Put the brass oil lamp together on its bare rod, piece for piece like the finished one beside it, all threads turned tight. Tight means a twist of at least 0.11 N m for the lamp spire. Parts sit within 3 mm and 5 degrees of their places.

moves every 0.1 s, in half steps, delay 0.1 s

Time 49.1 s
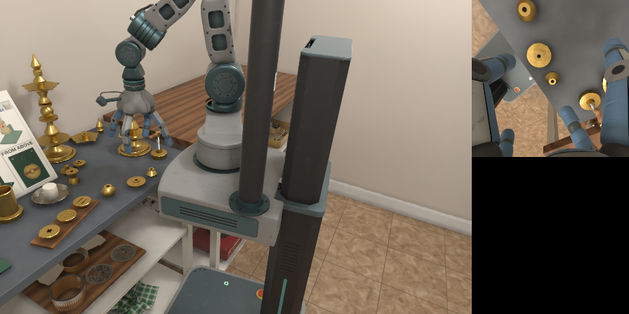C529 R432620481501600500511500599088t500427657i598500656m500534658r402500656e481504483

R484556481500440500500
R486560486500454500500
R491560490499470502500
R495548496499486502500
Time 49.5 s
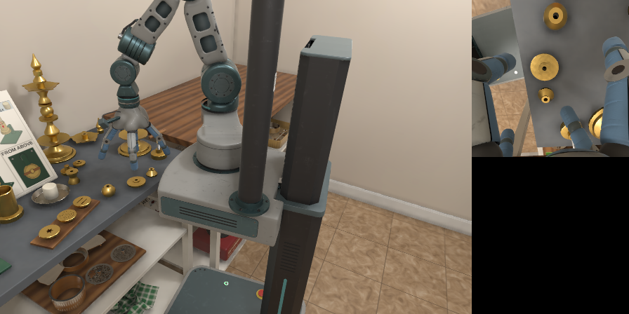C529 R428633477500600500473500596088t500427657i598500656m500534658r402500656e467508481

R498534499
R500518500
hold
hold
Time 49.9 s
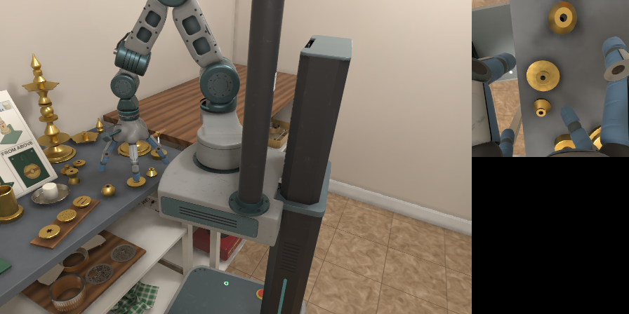C529 R428639477500600500469500595088t500427657i598500656m500534658r402500656e462510480

hold
R500520500t500505500i526500482m500495500r474500482
R500542500
R498548499t500505500m500495500
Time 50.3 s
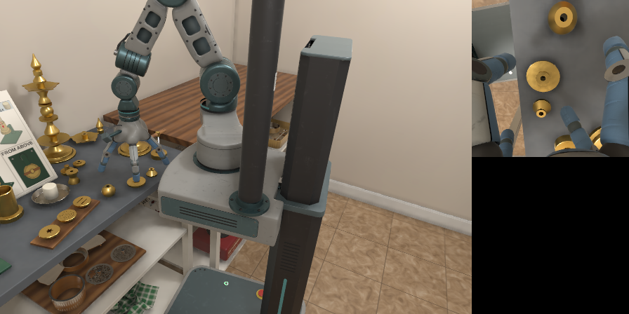C529 R428642477500600500469500595083t500430657i610500649m500532658r390500649e458513480

R498542499t500505500m500495500
R500530500t500505500m500495500
R500522500t500505500m500495500
R500512500t500505500m500495500
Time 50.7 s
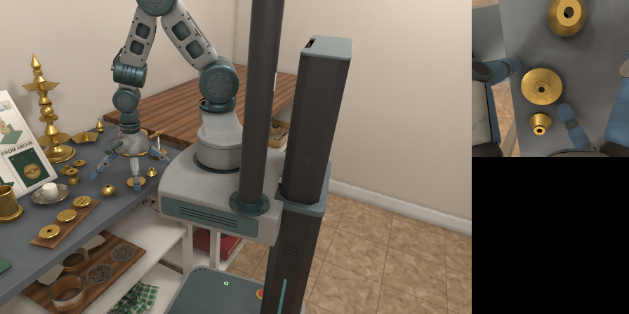C529 R428650477500600500469500595071t500436657i624500638m500526658r377500638e451517479

R500506500t500505500m500495500
Rt500505500m500495500r499500500
Rt500505500m500495500
Rt500505500m500495500
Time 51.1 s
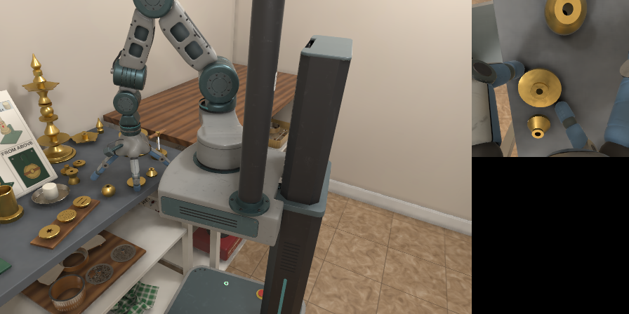C529 R428651477499600501469499595061t500442657i624500638m500523658r376500638e451517479

R502506496t500501500m500495500
Rt500499500m500494500
Rt500502500m500496499
Rt500508499i497500503m500490495r502500502
Rt500513498i494500505m500483491r506500505
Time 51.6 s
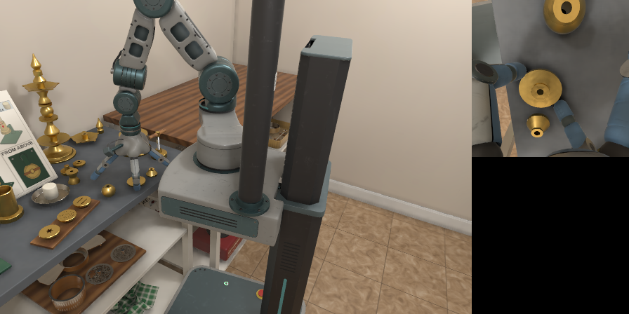C529 R428651477499600501469499595056t500445657i624500638m500520658r376500638e451517479

Rt500514498i493500506m500482491r507500506
Ri493500505r507500506
Ri493500505r507500505
Ri493500505r507500505
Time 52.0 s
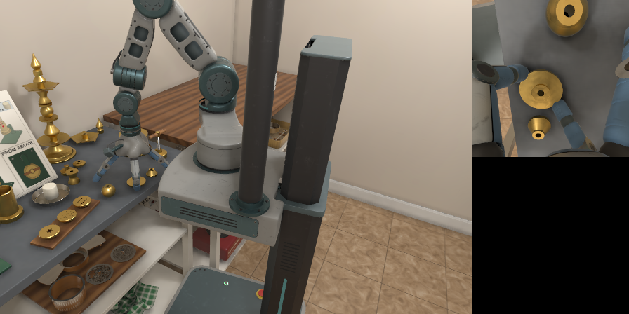C529 R428651477500600500469500595050t500448657i616500645m500517656r383500644e451517479

R500502500i493500505r507500505
R499494502i493500505r507500505
R498484506i493500504r507500505
R494464515i493500504
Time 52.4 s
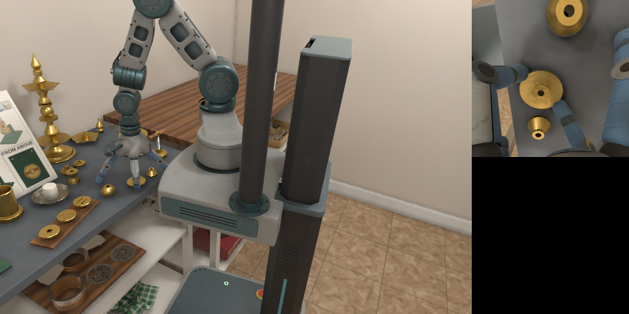C529 R428650477500600500469500595050t500448657i608500650m500518657r392500650e452517480

R490446524i493500504r502500501e561476520
R488428536500502500500i493500504m500482491r498500498
R490414546
R490408552499504497500r502500501
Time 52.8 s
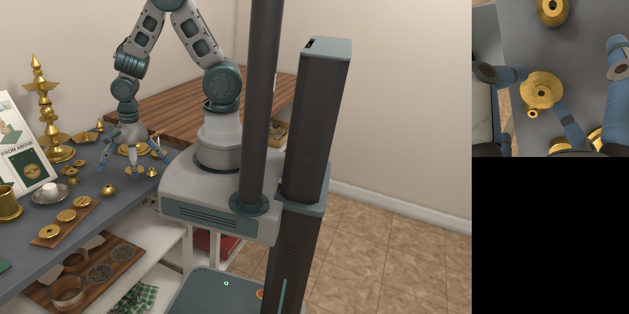C529 R426638483500600500470500595050t500448657i600500655m500518657r394500652e466510484

R493408555499506497500r506500503
R501408556498508495500
R503410557498508495500
R503412557498508495500r505500502
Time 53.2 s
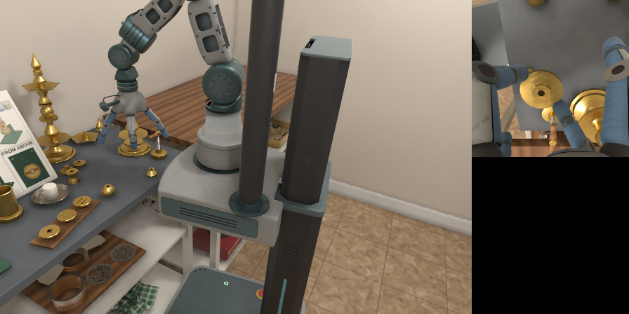C529 R425618495502600498474502597050t500448657i598500656m500518657r398500654e479506487

R505412558497508497500
R508412559498508499500
R509412562502508501500
R509416564504508502500
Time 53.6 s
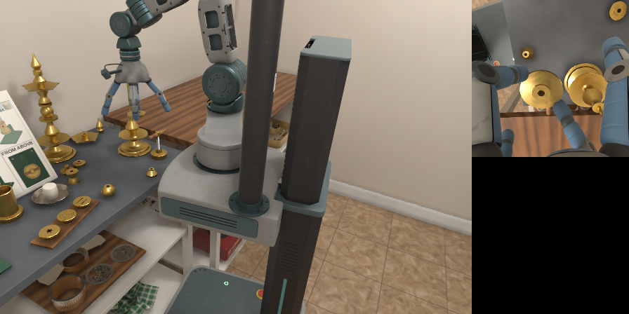C529 R427599507503600497479504598050t500448657i598500656m500518657r402500655e488504488

R508418566504508502500
R506420569503506503500
R502424574503504503500e500500517
R494432578504504502500e482504527
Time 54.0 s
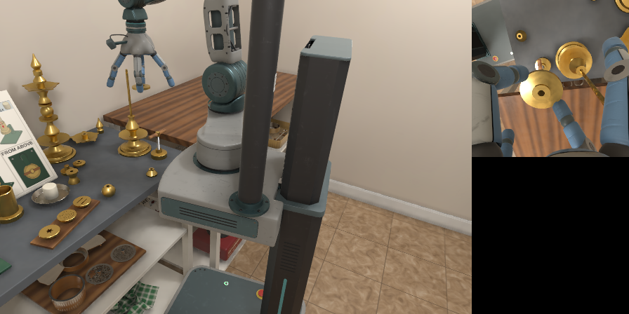C529 R428581522500600499484501599050t500448657i598500656m500518657r402500655e490504490

R486442578
R472460569
R464478557
R466492536
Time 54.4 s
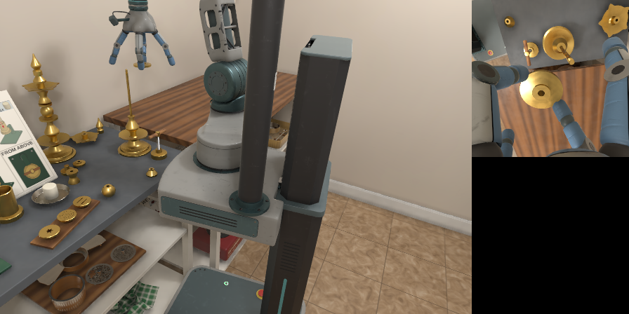C529 R424571538500600499485501599050t500448657i598500656m500518657r403500655e482506497

R470500516
R478502502
R486502497
R493500495
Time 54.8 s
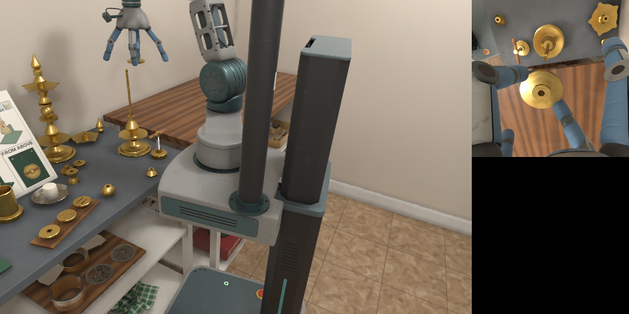C529 R419571541500600500486500599050t500448657i598500656m500518657r403500655e477508499

hold
hold
hold
R496500494
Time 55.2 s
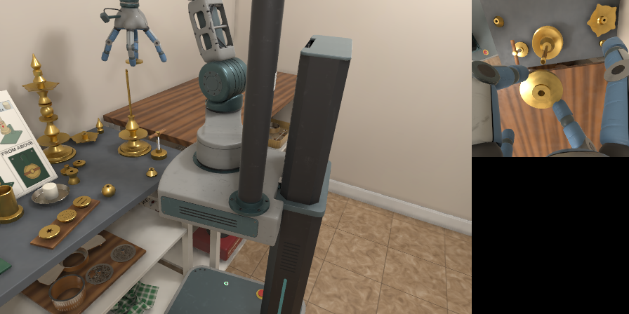C529 R418571541500600500485500599050t500448657i598500656m500518657r403500655e477507498

R489502485
R483502478
R479504477
R483504478
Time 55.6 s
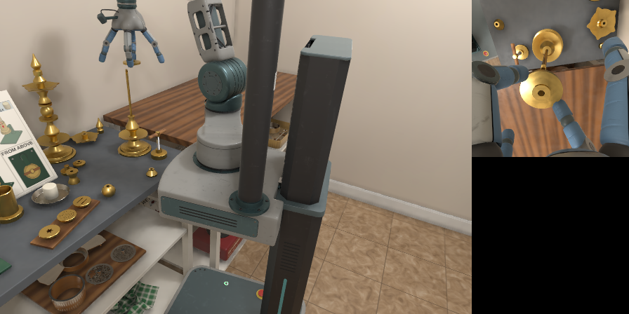C529 R415571537500600500485500599050t500448657i598500656m500518657r403500655e475507497

R486506481
R492508488
R497512497
R500514500
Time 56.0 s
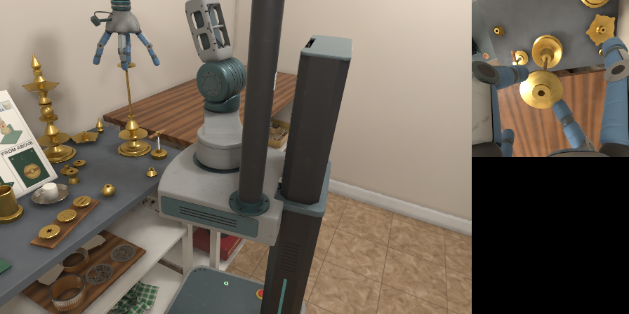C529 R413573534500600500486500599050t500448657i598500656m500518657r403500655e474507496

R502512501
R500506500
hold
hold
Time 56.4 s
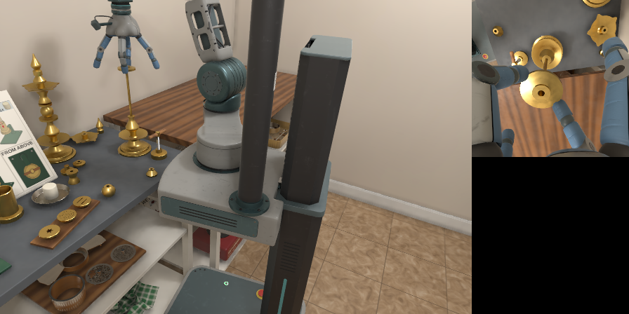C529 R413575534500600500486500599050t500448657i598500656m500518657r403500655e474507497

hold
R500506500
R502514501504500502500
R504520502501500513500
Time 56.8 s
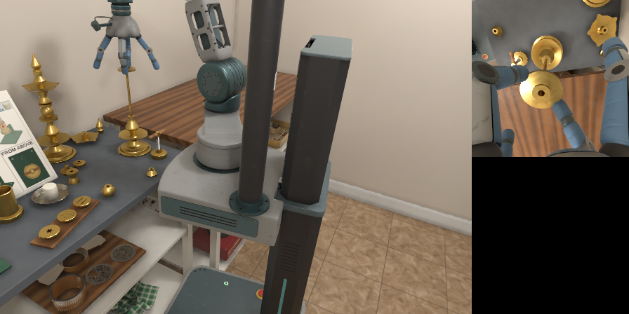C529 R413577534499600501486499599050t500448657i598500656m500518657r403500655e475507496

R506522502493500527500
R507530503488500534500
R506532502489500537500
R506536500489502539500
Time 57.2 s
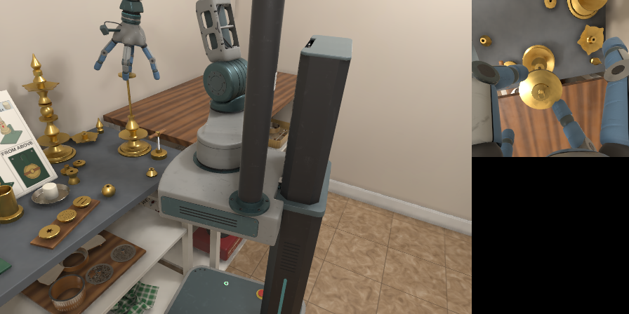C529 R413583534478597496486501599050t500448657i598500656m500517657r403500656e485506497

R506542500489500539500e550506516
R506550502489500539500
R506554500489502537500
R503560499493502523500
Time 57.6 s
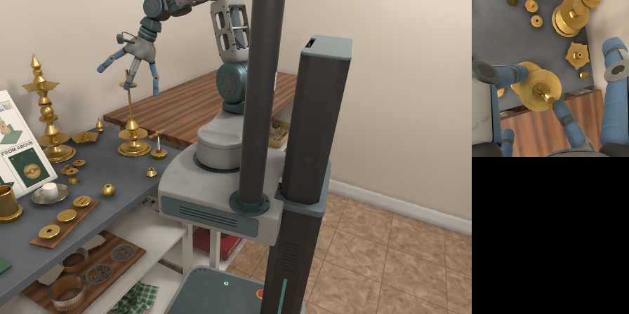C529 R413593534453588489486504599050t500448657i598500656m500517657r403500656e494508501

R502562501
R500564500
R500564500
R500562500
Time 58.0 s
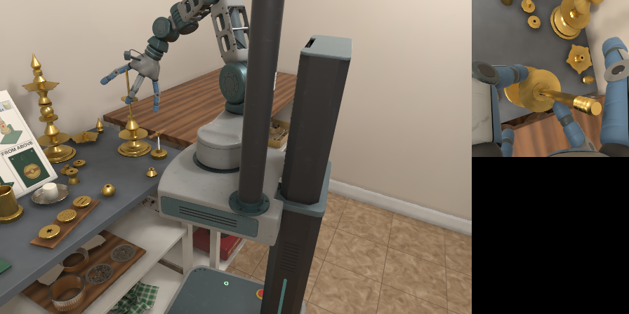C529 R413606534450586488486505599050t500448657i598500656m500517657r403500656e491510505

R500560500
R500546500
R500528500
R501514498
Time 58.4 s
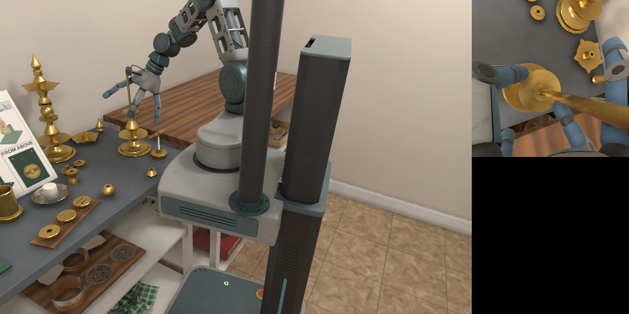C529 R413616534450586488486505599050t500448657i598500656m500517657r403500656e487513509

R500506500
R500502500
hold
hold
Rt500489500m500503500
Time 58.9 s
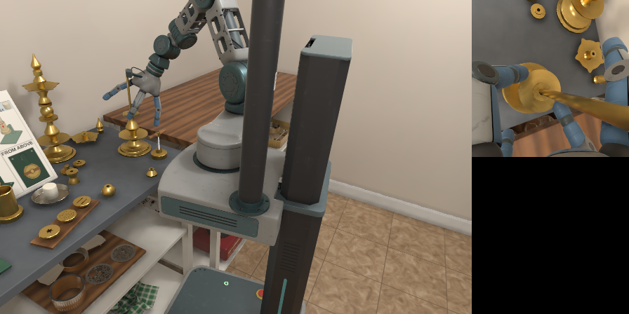C529 R413617534450586488486505599050t500448657i598500656m500517657r403500656e487514509

Rt500487500
Rt500487500
Rt500496500m500503500
Rt500503500m500503500
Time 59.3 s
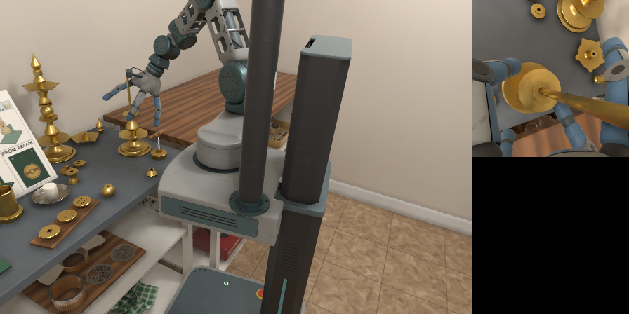C529 R413617534450586488486505599066t500435657i598500656m500520657r403500656e487514509

R500500500t500505500m500503499
Rm500503499
Rm500503500
Rm500505500
Rm500505501
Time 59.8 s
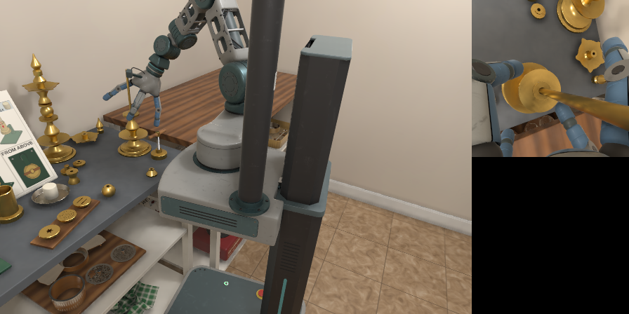C529 R413617534450586488486505599065t500440657i598500656m500524656r403500656e487514509

Rm500505501
Rm500506501
R500498500
R504488502
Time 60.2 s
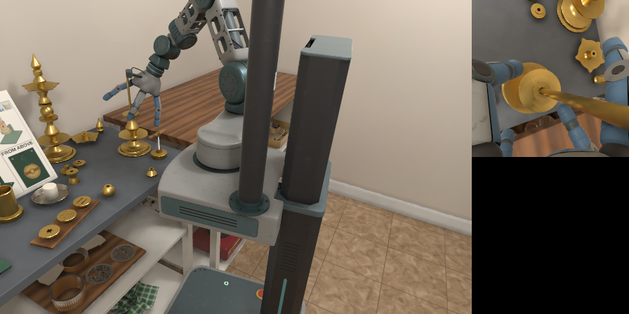C529 R413617534450586488486505599071t500440657i598500656m500530657r403500656e487514509

R509474504
R512452507
R508432507
R503412503501500498500
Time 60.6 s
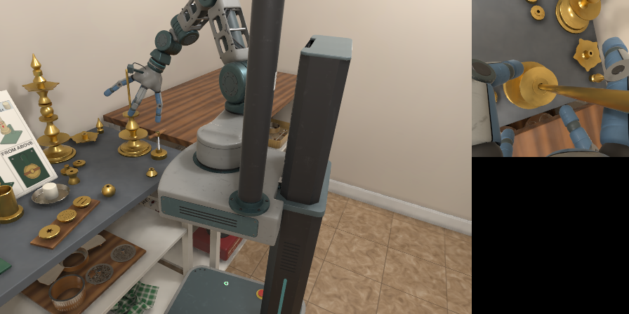C529 R415611535450586488486505599073t500440657i598500656m500532657r403500656e490512507

R499396497500500496500
R494388489500500494500
R492390482501500492500e518486466
R492392471504500491500
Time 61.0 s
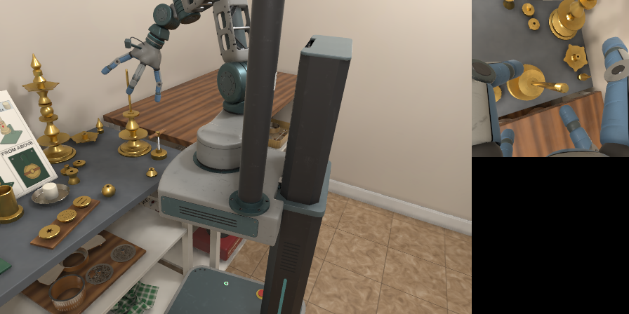C529 R415588534452587489486505599073t500440657i598500656m500532657r403500656e496506498

R496394462506498490500
R495398448509492489500
R497406438513484490500
R500418425518472492500
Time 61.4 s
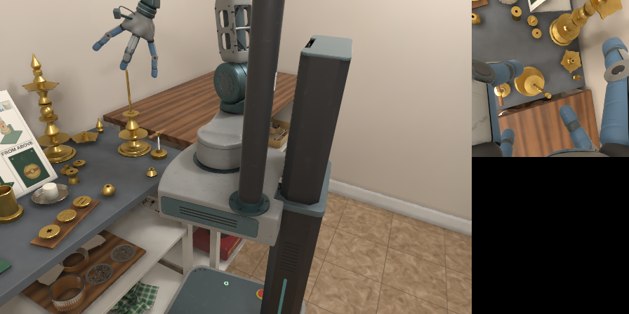C529 R414565525459591493483500599073t500440657i598500656m500532657r403500656e498503490

R502432410523462492500
R502454399525452491500
R502476393525444491500
R503498396521444491500
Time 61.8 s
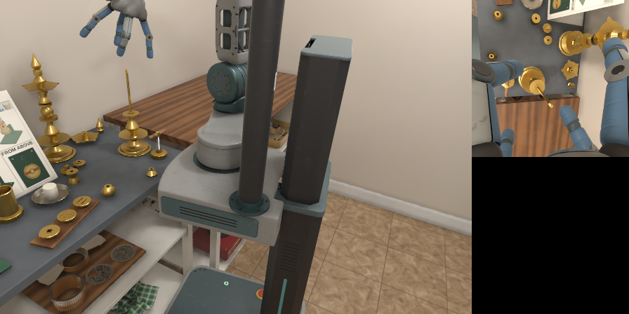C529 R415553506466594498455485588073t500440657i598500656m500532657r403500656e503503482

R502516404519446490500e519506495
R500534409518448488500
R499546413516446487500
R494560418515444484500
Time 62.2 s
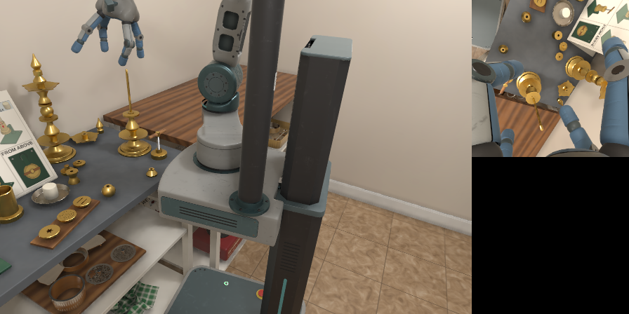C529 R416557486473596500423479560073t500440657i598500656m500532657r403500656e504504483

R493574422514440482500
R492584430510438480500
R489590437508440480500
R488596445505446483500
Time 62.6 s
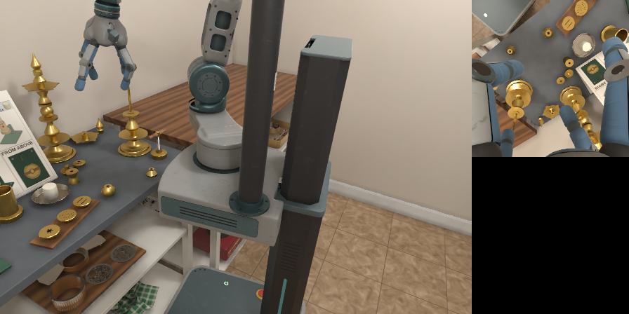C529 R415574470487599500403487519073t500440657i598500656m500532657r403500656e492503483

R487600452504454484500
R488604461501466487500
R486606466499480491500
R486608475500492496500
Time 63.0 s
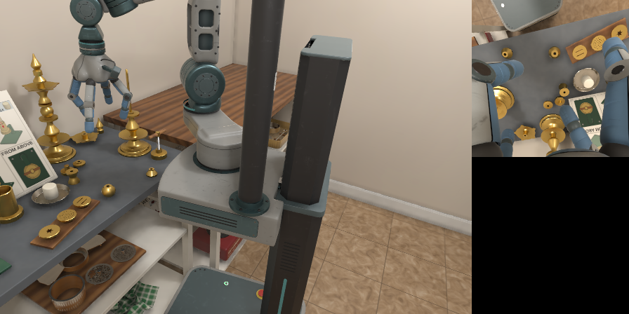C529 R412596460498600500401498488073t500440657i598500656m500532657r403500656e475503478

R489608480499498497500
R491608485
R491606490
R493594495
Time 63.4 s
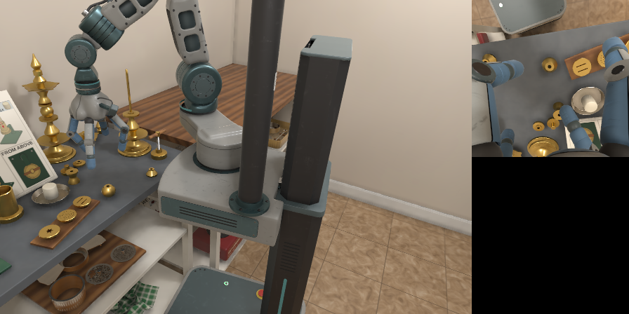C529 R410619456501600500401501485073t500440657i598500656m500532657r403500656e458506472

R496580498e446530485
R500560500e461526489
R502540501
R498522499
